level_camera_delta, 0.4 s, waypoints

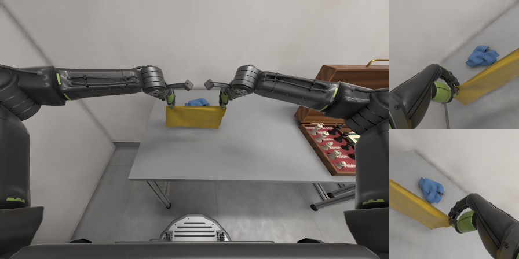R 129 374 472, -1 100 9, -1 -9 100, 0, tips 16 40 123, 23 54 125, 7 53 125, -10 43 56, -22 42 51. L -107 375 470, -1 100 9, 0 9 -100, 0, tips 16 -43 123, 23 -56 125, 6 -55 124, -10 -43 56, -22 -42 51. Base. Head 0 49. Camera 532, 0 75 66, 100 0 0

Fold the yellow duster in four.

R500520490499500500500t502517493i499491497m499491496r500500501l500500500 L500525485499500500500t501484493i499509497m500507496r500500501l500500500 B500500500
